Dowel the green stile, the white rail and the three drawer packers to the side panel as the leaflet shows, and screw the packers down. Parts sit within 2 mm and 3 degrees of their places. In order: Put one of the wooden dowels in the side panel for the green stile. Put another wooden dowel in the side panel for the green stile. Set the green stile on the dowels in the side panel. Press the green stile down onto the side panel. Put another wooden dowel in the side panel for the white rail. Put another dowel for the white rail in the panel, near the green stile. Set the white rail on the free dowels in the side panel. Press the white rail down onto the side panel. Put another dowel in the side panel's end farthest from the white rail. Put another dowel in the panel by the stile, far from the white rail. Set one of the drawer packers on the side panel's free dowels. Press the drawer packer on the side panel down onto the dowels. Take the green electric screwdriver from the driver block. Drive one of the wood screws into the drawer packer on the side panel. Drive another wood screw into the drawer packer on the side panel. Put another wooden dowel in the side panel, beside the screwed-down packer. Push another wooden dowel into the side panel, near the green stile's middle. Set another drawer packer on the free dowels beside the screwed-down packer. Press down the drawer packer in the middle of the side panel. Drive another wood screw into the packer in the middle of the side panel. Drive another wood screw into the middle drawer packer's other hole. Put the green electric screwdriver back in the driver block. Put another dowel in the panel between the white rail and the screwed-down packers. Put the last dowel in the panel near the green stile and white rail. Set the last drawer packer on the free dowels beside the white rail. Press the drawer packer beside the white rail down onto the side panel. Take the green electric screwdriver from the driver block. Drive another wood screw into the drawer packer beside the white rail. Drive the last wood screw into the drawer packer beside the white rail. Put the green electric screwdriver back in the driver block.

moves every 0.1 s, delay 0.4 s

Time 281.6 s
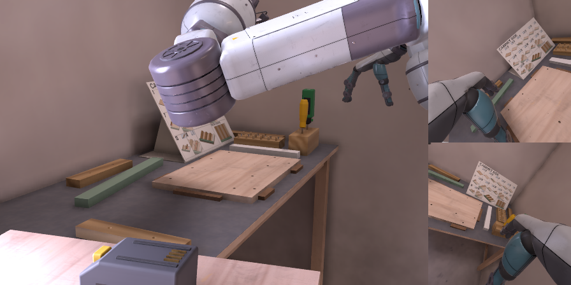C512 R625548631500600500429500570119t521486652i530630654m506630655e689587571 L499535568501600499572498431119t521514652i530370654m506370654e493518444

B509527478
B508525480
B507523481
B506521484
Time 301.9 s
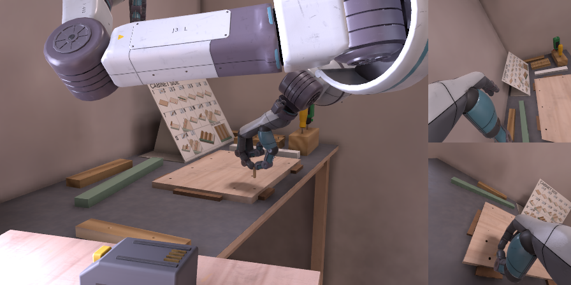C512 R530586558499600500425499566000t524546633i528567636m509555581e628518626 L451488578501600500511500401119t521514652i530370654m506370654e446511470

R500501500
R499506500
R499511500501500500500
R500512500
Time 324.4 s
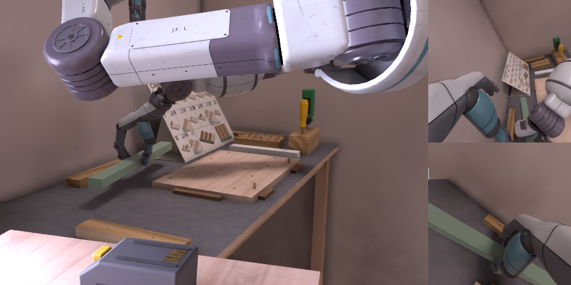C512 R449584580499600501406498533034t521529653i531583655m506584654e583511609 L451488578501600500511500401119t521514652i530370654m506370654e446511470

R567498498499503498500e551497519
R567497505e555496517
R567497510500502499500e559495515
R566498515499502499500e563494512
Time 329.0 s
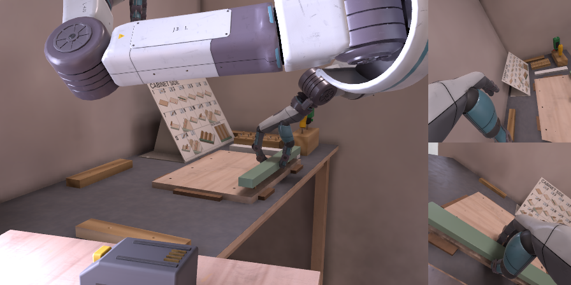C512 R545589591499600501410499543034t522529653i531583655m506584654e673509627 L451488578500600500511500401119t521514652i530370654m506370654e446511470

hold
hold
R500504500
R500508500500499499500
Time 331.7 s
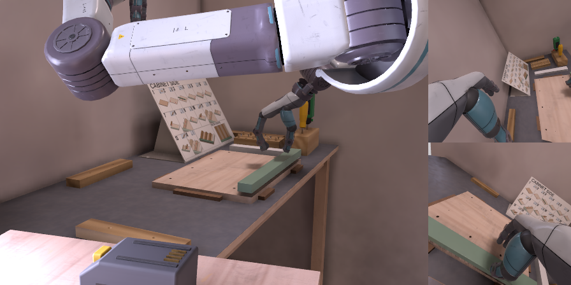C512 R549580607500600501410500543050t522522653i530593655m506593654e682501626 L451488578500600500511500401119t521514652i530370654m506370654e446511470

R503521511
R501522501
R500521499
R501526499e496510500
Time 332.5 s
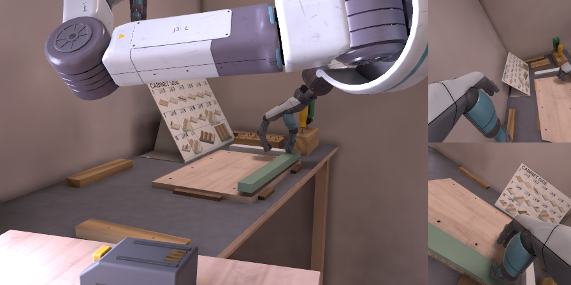C512 R554587629500600500410500543051t521522653i530593655m506593654e689501624 L452488577500600500511500401119t521514652i530370654m506370654e446511471

R502525501t504502502
hold
Rt505502502
R503523502t506502502
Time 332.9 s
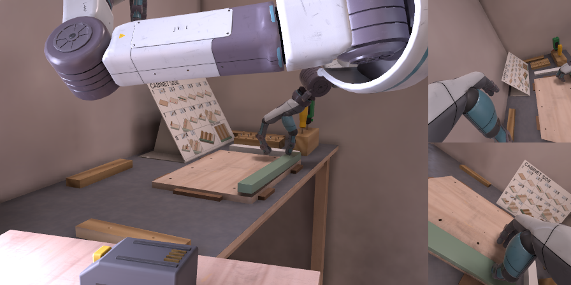C512 R554589629503600499410503543051t519522652i530593655m506593654e686501624 L452488577500600500511500401119t521514652i530370654m506370654e446511470

R503510502
R501496499t507502502
R494486488e506499498
R487479473t503500500e496497501
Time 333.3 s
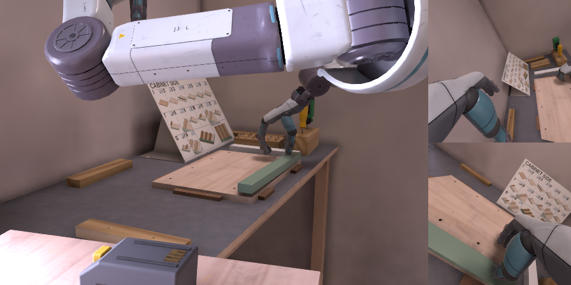C512 R554588629504600499410504543051t519522653i530593655m506593654e686501625 L452488577500600500511500401119t521514652i530370654m506370654e446511470

R481484459t498499499e484500505
R478495453t496498499e475506507
R476501452e469508508
R476501454t498499499e466507508
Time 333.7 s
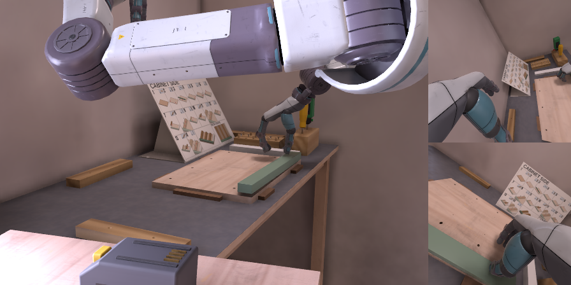C512 R552585627501600500410501544049t525524655i530593655m506593654e687501624 L451488579501600500511500401119t521514652i530370654m506370654e446511470

R477502453e462509507
R477501453e459511506
R477499452e457510505
R477501452e454511503
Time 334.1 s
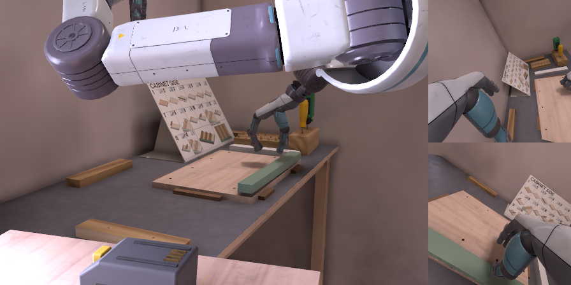C512 R543582607499600501410499544050t522523654i530593655m506593654e678502627 L451488578500600500511500401119t521514652i530370654m506370654e446511470

R476501452e452510502
R476501453e449511499
R477503453e448512497
R478504456e451513494
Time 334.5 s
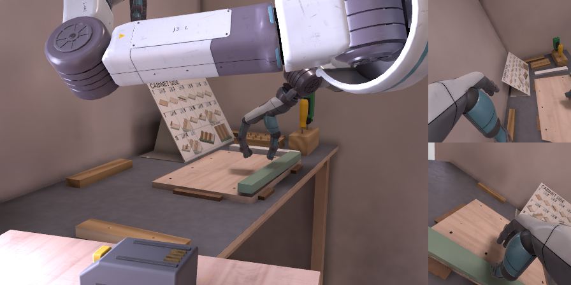C512 R534582588499600501410499544050t521523653i530593655m506593654e661506629 L451488578500600500511500401119t521514652i530370654m506370654e446511470

R485511468e465514494
R493517484e483515495
R499522495e496515497
R500520500e500513498
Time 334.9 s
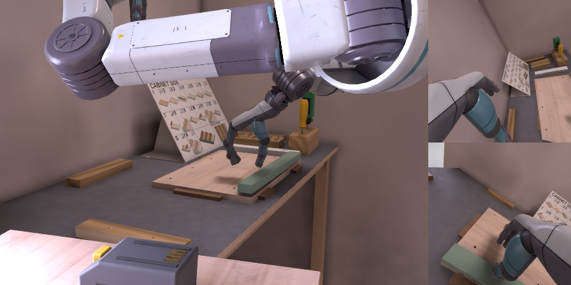C512 R524582568499600500410499544050t521523653i530593655m506593654e641510629 L451488578500600500511500401119t521514652i530370654m506370654e446511470

R501523501e502514498
R501528501t501500501e503517498
R501527502
R501527503t503499502
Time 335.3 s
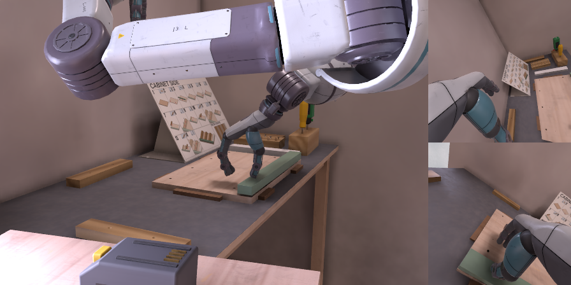C512 R521587561500600500410500544050t520523653i530593655m506593654e631515627 L452488578500600500511500401119t521514652i530370654m506370654e446511470

hold
Rt505498503
hold
Rt506498503
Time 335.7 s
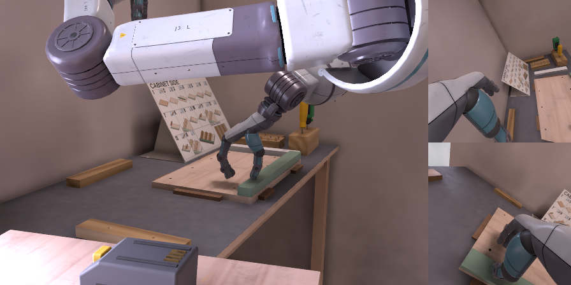C512 R521589561502600498410503544049t519524652i530593655m506593654e630516627 L452488577500600500511500401119t521514652i530370654m506370654e446511470

R502524503t506497503
R502512503
R503498505t506496502
R507487514t506495501e520493504
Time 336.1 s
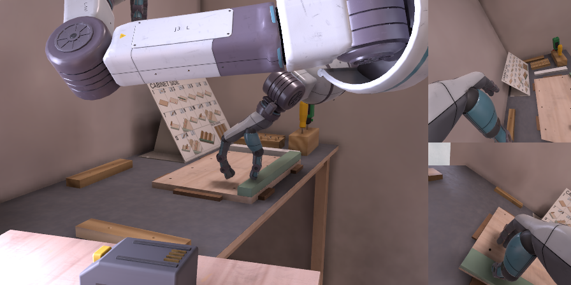C512 R520589561504600497410504543049t519524653i530593655m506593654e629515627 L452488577500600500511500401119t521514652i530370654m506370654e446511470

R513479526t503497500e533481507
R519482538t497501499e545481506
R523493544t496502498e552486505
R524500548e553490502
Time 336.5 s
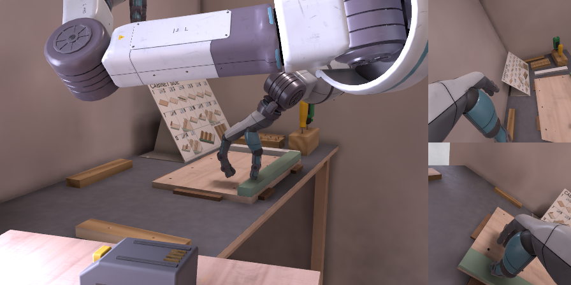C512 R521588562502600498410503544051t524522655i530593655m506593654e630515627 L451489578501600500511500401119t521514652i530370654m506370654e446511470

R523502548t498500499e551491500
R522500548t499500500e549490498
R523500548e546490496
R524500548e542491494
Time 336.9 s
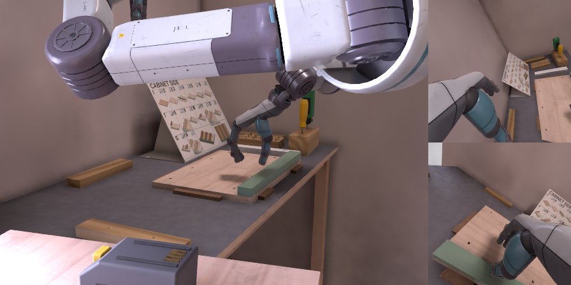C512 R529582578499600501410499544050t523523654i530593655m506593654e646508630 L452488578500600500511500401119t521514652i530370654m506370654e446511470

R524501547e540491493
R524501548e536492492
R523501548e534492492
R523502547e530493492
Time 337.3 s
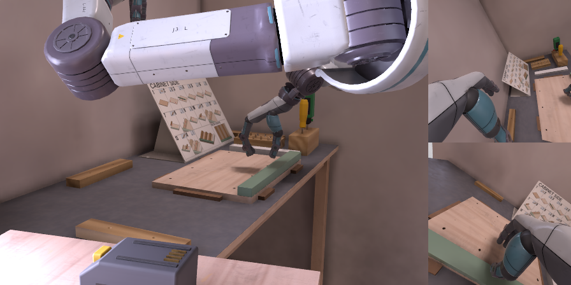C512 R538582598499600501410499544050t522523653i530593655m506593654e667504629 L451488578500600500511500401119t521514652i530370654m506370654e446511470

R522504545e525495492
R516511531e515500495
R508518515e505505498
R502522504
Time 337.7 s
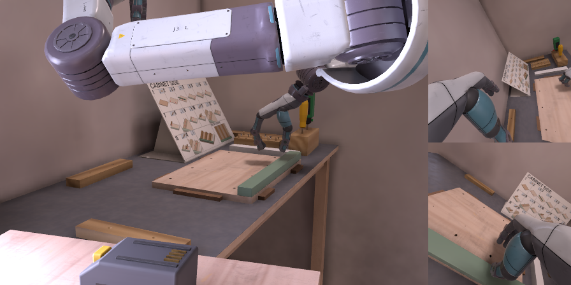C512 R548582618500600501410499544050t522523653i530593655m506593654e682501626 L451488578500600500511500401119t521514652i530370654m506370654e446511470

R499519502
R500521500
R501528499
R502529500
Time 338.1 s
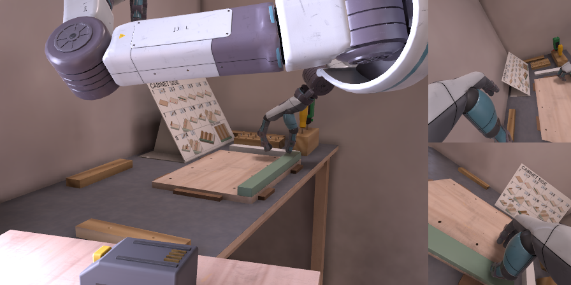C512 R554587629500600500410500544050t522523653i530593655m506593654e689500624 L452488578500600500511500401119t521514652i530370654m506370654e446511470

R502529501t502502501
Rt504502501
Rt504502502
Rt505502502
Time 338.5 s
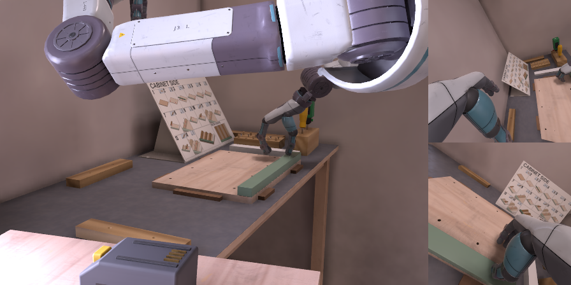C512 R554589629502600500410502544051t519522652i530593655m506593654e687501624 L452488577500600500511500401119t521514652i530370654m506370654e446511470

hold
R503526502t506503502
R503519502t507502502
R503510502t507502502e512507496
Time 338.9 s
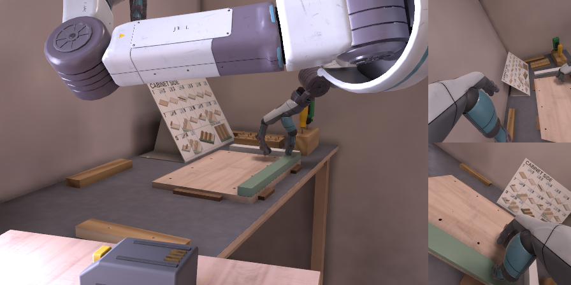C512 R553589629504600499410504543051t518522652i530593655m506593654e686501625 L452488577500600500511500401119t521514652i530370654m506370654e446511470

R502499502e513502496
R501489500t506501501e512499496
R500488499
Rt498499499
Rt496498499
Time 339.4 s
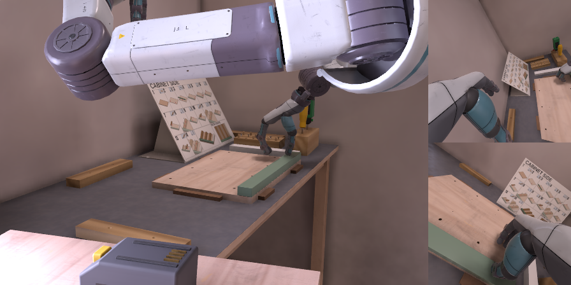C512 R554589629504600499410504543049t521524654i530593655m506593654e686501625 L452488577500600500511500401119t521514652i530370654m506370654e446511470

hold
Rt498499499
hold
Rt499500500
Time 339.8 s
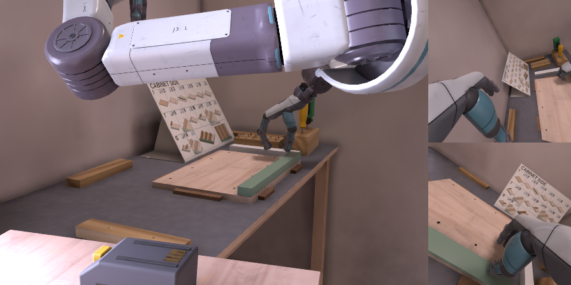C512 R554585629500600501410500544049t526524654i530593655m506593654e689500624 L452488578500600500511500401119t521514652i530370654m506370654e446511471

R500501500
R500502501
R500502501
hold
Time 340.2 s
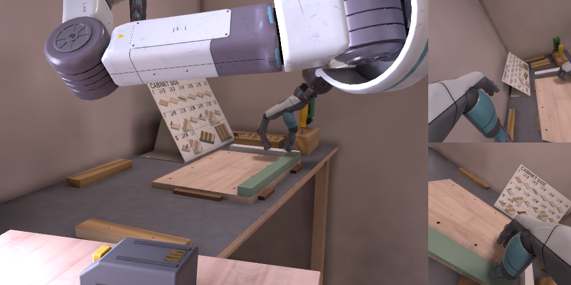C512 R554585630500600501410499544050t522523653i530593655m506593654e689500624 L451488578500600500511500401119t521514652i530370654m506370654e446511470

hold
Rt500499500i500502500m500499500
Rt500492501i498511502m500489496
Rt499479501i495523501m501470475
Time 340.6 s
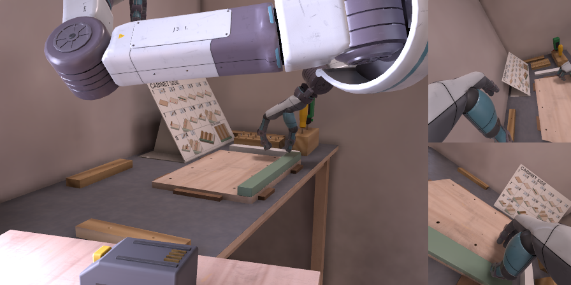C512 R554585630500600501410499544050t521523653i530593655m506593654e689500624 L451488578500600500511500401119t521514652i530370654m506370654e446511470

Rt500470499i493530498m502464451
Rt501476498i494520497m502476452
Rt501483497i497513497m501492472
Rm501498490
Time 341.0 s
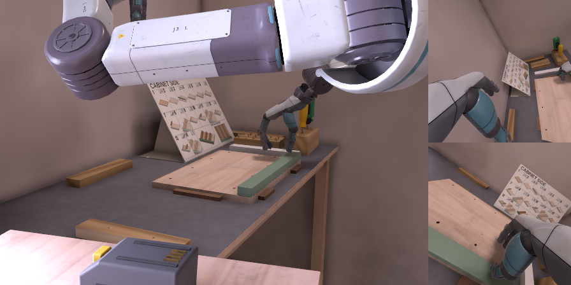C512 R554585630500600501410499544055t521518654i529601656m506585651e689500624 L451488578500600500511500401119t521514652i530370654m506370654e446511470

Rt500496499m500500494
Rm500501495
R500500506500503500500t499509501i499497501
R499500516500508500500t499513502i499493502
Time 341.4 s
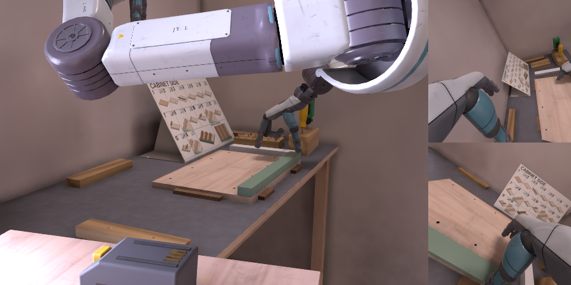C512 R554585630500600501410499544083t522488652i522629653m508554599e689500624 L451488578500600500511500401119t521514652i530370654m506370654e446511470

R497499531500515500500t500514501i500491502
R496499545500522500500t500512500i500490501e487502504
R495499555500526500500t500511500i500490500e481500506
R494498558501528500500t500510499i500490499
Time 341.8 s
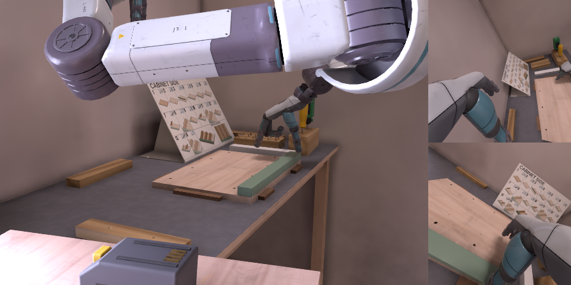C512 R554585631500600501412499547080t521492653i522628653m508555593e689500624 L451488578500600500511500401119t521514652i530370654m506370654e446511470

R495498557501528500500t501509495i500490500
R495498557501528500500t502510488i500490497
R495498557501528499500t502511482i500490491e467502507
R495498557501528499500i502490486e463500507
